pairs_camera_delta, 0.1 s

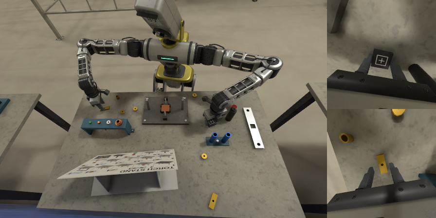R -395 -22 954, 7 54 84, 20 82 -54, 44. L 276 73 858, 6 54 84, 93 -33 14, 50. Base. Camera 800, -7 -54 -84

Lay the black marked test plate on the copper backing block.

R: position x=+0 y=+0 z=+0 | L: position x=-20 y=-18 z=-31 rotation rx=+0.1 ry=+0.8 rz=+1.2 grip=-10 | base forward=+0 left=+0 turn_left=+0.0
